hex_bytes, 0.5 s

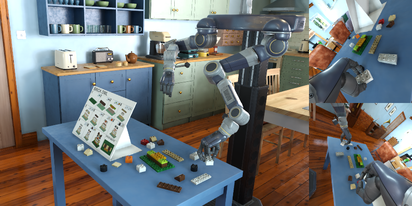R 97 401 1494, 0 100 0, -10 0 -99, 0, tips 17 38 106, 19 56 108, 7 43 74, -10 40 66, -21 39 59. L 261 586 1148, 1 100 0, 100 -1 5, 25, tips 15 -27 124, 23 -68 125, 5 -68 124, -10 -40 59, -21 -39 54. Base. Camera 641, 1 28 96, 100 -3 0

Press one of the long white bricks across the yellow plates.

800800800800800800FFF8008008008008008008008008008008008008008008006A639C51280D7FA5D4E418008008008008008008008008007F57EB7E57F87E77CF800800800
